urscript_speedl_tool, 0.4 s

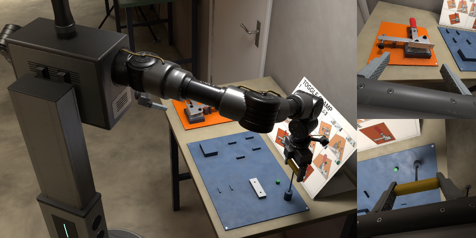R 388 1069 1057, 1 100 1, 27 1 -96, 79. L -88 1121 1561, 91 40 6, 7 0 -100, 105. Camera 2086, -1 62 79, 100 2 0

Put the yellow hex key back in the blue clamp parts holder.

speedl(in_tool([-0.006, 0.001, 0.010, -0.02, -0.03, -0.02]), a=5) # right
rq_move(116) # right
speedl(in_tool([0.000, 0.000, 0.000, 0.00, 0.00, 0.00]), a=5) # left
rq_move(12) # left
